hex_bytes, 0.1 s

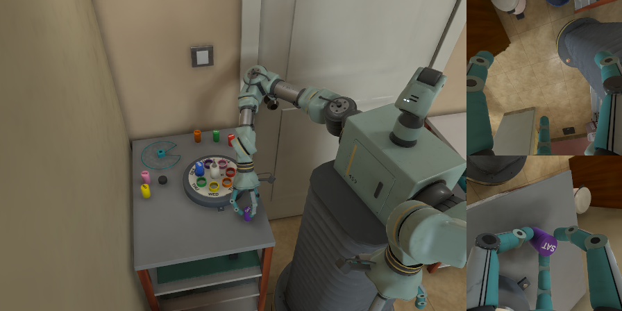R 56 1069 789, 7 84 -55, -61 -39 -69, 33, tips 0 -26 145, 21 12 145, -21 12 145. L 284 710 314, 0 100 0, -41 0 91, 142, tips 0 82 147, 71 -41 147, -71 -41 147. Base. Camera 1930, 0 71 71, 100 0 0

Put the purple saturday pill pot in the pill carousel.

800800800800800800E9A8008247F57D67E67E882A7E67E8800800800800800800000800800800800800800800800800800800800
